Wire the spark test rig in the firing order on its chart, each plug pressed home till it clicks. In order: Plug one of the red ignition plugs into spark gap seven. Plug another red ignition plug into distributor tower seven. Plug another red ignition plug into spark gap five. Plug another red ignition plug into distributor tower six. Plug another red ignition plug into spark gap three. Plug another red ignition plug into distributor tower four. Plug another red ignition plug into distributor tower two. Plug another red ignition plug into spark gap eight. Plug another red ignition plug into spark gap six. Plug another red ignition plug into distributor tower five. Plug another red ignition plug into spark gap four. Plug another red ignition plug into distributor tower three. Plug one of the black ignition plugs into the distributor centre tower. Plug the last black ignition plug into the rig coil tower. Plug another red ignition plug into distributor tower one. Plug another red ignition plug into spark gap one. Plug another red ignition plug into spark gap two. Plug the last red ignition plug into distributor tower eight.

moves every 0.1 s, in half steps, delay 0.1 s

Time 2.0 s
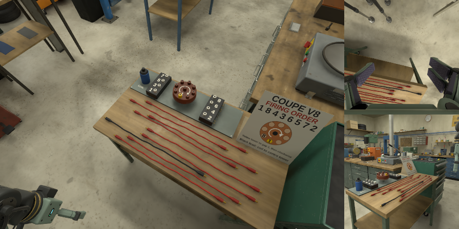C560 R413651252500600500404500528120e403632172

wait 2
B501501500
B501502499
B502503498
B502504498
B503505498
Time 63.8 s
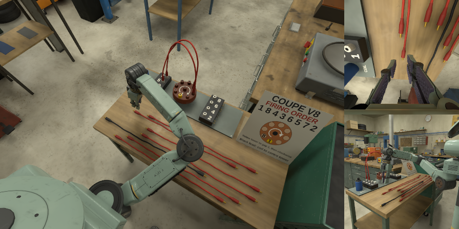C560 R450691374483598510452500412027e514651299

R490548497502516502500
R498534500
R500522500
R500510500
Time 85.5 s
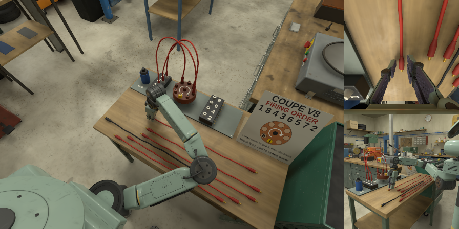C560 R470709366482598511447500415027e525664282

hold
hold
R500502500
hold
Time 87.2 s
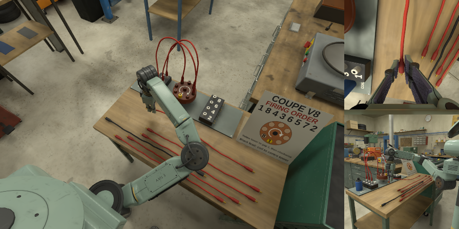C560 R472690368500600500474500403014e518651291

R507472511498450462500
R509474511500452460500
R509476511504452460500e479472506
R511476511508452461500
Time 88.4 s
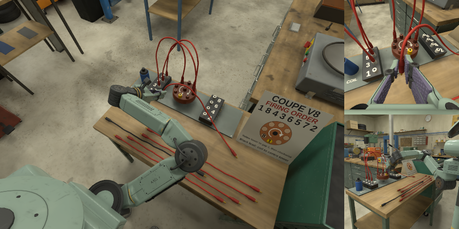C560 R485672379564555554564500423014e513639288

R560490555534488465500e524536484
R558508557527496475500
R547524545518500484500
R531532529509502491500
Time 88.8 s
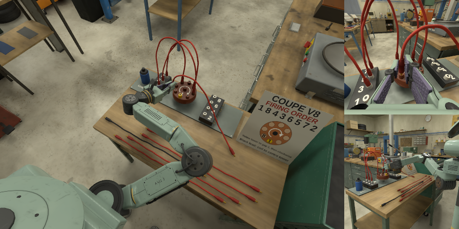C560 R497671390570526567569500428014e519647285

R515524514
R505512507
R502502500500500500500
R500500500
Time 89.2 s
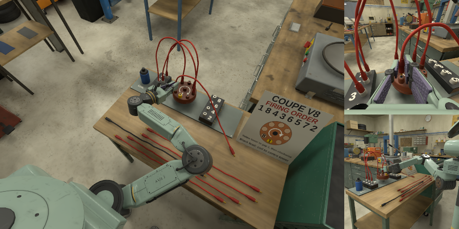C560 R500675393571523567569500427014e519650287

R500500500
hold
hold
R500506500502500498500
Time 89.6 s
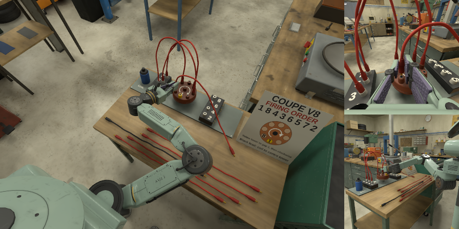C560 R500675393571523567569500428014e519650287

R498510500502500496500
R498514500
R500514500
R500514500
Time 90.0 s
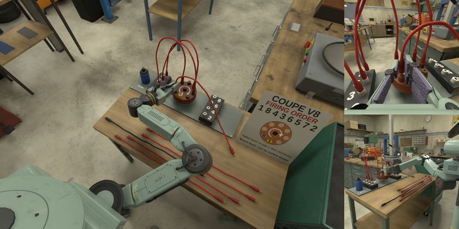C560 R500677393571521567569500427014e519651287

R500516500
R500522502
R500526502
R502524502
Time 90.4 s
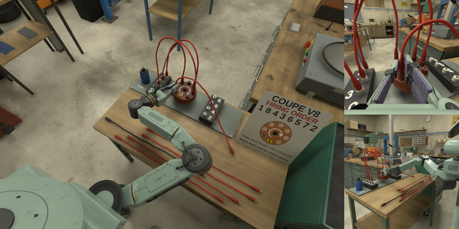C560 R500679392571519567569500427014e519652288

R502526502
R502516502
R502506502
R502500502
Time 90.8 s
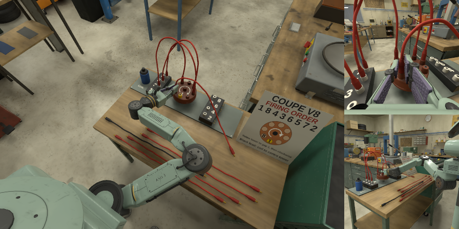C560 R500680392571519568569500427014e520653289

R502496502
hold
hold
hold
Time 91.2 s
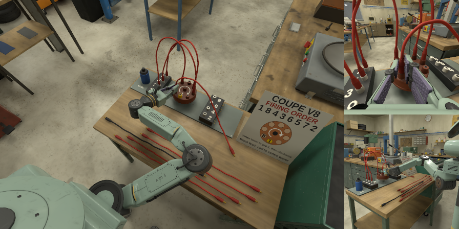C560 R500680393571521567569500427014e520653288

R500496500502500500510
R500496500502500500507
hold
hold
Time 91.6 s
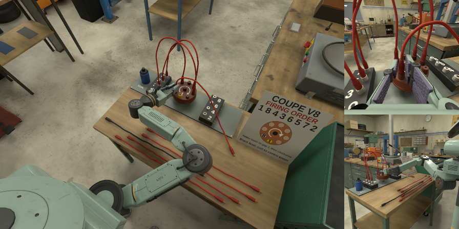C560 R500680393571521567569500427021e520653288

hold
R489498489
R475494475e494486499
R462486462491496507500
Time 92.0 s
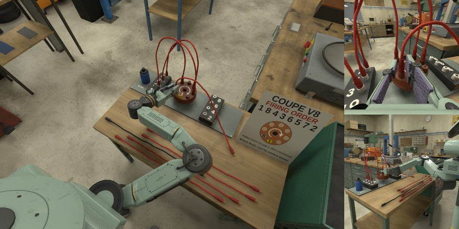C560 R499679391571521567569500428021e520653288

R457480451480492518500
R485478438469486525500
R522484428465480528506
R561490420467474529500
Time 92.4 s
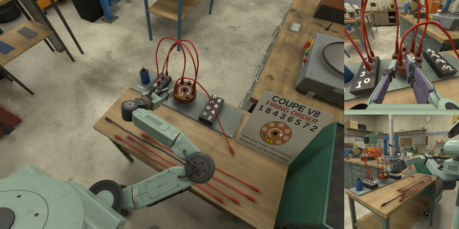C560 R493675380561541568574499433021e521650281

R587496419471470523500
R601502420472470517500
R605506425472470515500
R604508427472468515500e501564400
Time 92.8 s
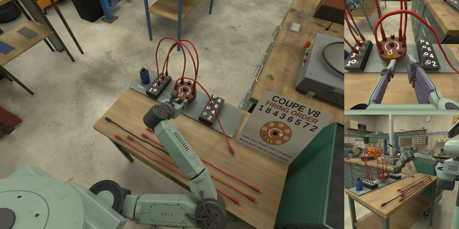C560 R510675362539563567587499450027e528660249

R604510427470466513500e497554431
R604514429467464510500e497536455
R600516432465462508500e498516482
R598520432463458506500
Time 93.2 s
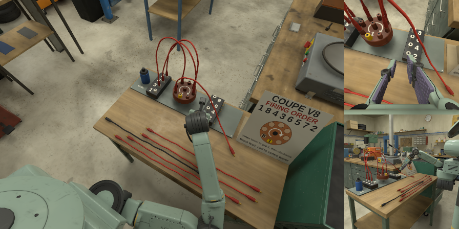C560 R532677346515580558597500474027e527672232

R596522434462456502500
R591524437460456500500
R589526441458456496500e499448532
R584530445461458492500e489426523
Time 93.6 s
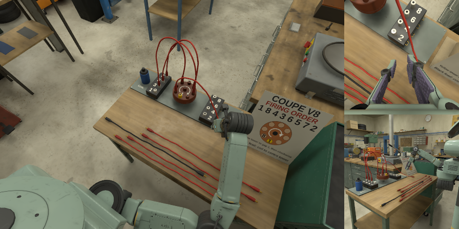C560 R552682332497593536600501507027e527670235

R583532443461458488500e489426529
R578544446465460486500e491448527
R565556455471466487500e498480520
R539554472481480490500
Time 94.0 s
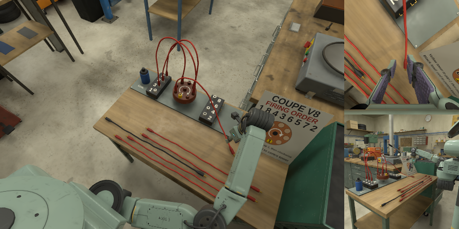C560 R568691320495599510593501536027e526657240

R515546490
R504530498
R500518500
R500508500
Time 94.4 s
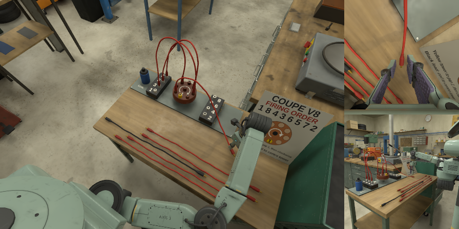C560 R572699317498600504591500542027e526659241

hold
R500500500500498500500
hold
hold
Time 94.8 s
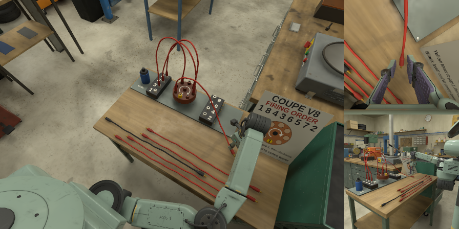C560 R572700317498600504591500542027e526660240

R500518500496504498500
R502536500494508497500
R502546502494510497500
R502542500494510497500
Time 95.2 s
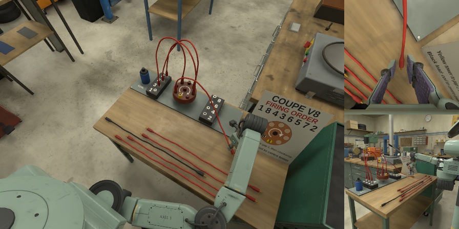C560 R572705317499600501592500539027e527661241

R500528500
R498516500500502500473
hold
hold
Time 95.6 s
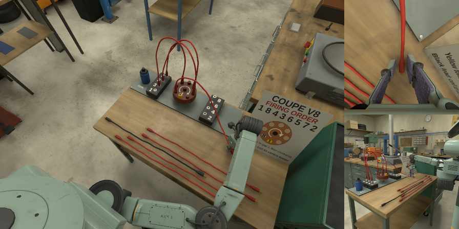C560 R572710317500600499593500535026e527663241

hold
hold
hold
hold
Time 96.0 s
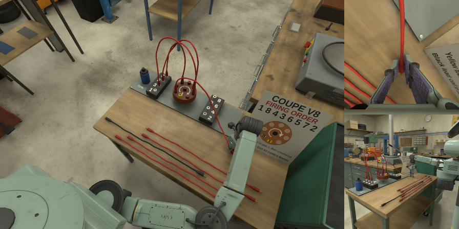C560 R572710317500600499593500535014e527663240

hold
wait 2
R500478500
R500452500
R492422501508506503500
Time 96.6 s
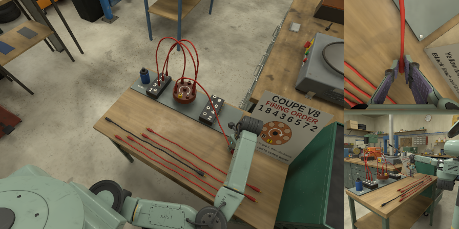C560 R572709317500600499593500535014e527662241

R481404504519514506500
R469408505533524510500
R459424506543532513500
R455440505549534513500
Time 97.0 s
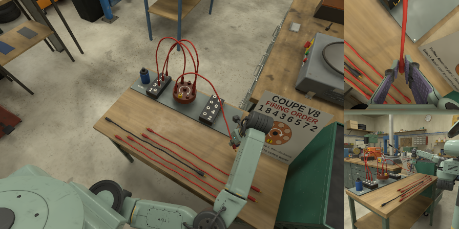C560 R568690318498599513597499526014e525657237

R453450509551534510500
R450458515554536506500
R451464521556536502500
R452472533557534498500
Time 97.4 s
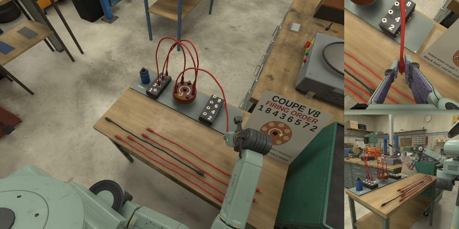C560 R559679320501588548600499500014e520663218

R453480547555532496500
R454496570555530492500
R458512590553526490500
R469520605547520489500e516548520
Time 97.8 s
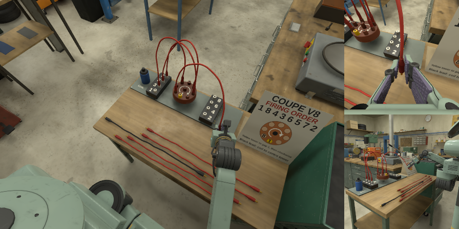C560 R549675331520563575597499475014e514674205

R482522613539516488500e534550554
R496522610529510491500
R509520606521506492500
R520516597515502494500
